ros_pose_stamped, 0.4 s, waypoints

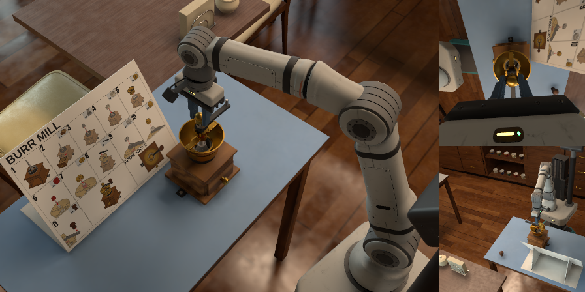R 545 187 248, 0 0 -100, 98 18 0, 27. Camera -115 705 1245, 45 -40 -80, -65 -76 1
pose: {position: {x: 0.5451, y: 0.1873, z: 0.2476}, orientation: {x: -0.641, y: -0.768, z: -0.001, w: 0.001}}
gripper: {position: 0.0267}

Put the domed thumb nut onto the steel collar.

pose: {position: {x: 0.5452, y: 0.1844, z: 0.2383}, orientation: {x: -0.641, y: -0.768, z: -0.001, w: 0.001}}
gripper: {position: 0.0144}
